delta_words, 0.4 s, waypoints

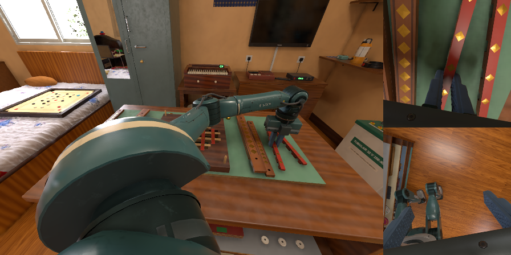R 427 87 -257, 0 100 0, 41 0 -91, 110. L 343 401 458, 0 100 -1, 98 0 -21, 13. Base. Head 66 35. Camera 1228, 0 57 82, 100 0 0

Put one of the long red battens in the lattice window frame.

R right 0 L up 30 close 6 B500500500
